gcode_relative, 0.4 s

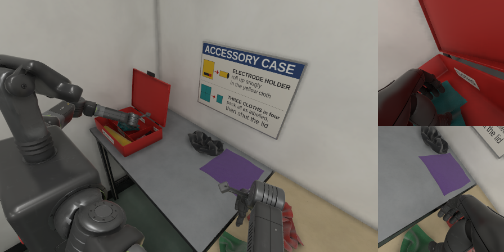R 398 -393 963, -17 0 -98, 89 43 -16, 50, tips 15 14 124, 21 79 126, 4 79 125, -12 80 122, -28 82 110. L 564 505 841, 25 31 -92, -27 -89 -37, 40, tips 15 -20 124, 21 -75 125, 4 -74 125, -13 -75 122, -27 -76 110. Base. Camera -5 -482 1559, 64 54 -55, 67 -74 5

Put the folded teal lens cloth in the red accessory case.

T1 G91 G1 X0.0 Y0.0 Z0.0 A0.0 B0.0 C0.0 S50.4
T2 G91 G1 X-0.3 Y-1.0 Z-6.5 A0.0 B0.0 C0.0 S39.5
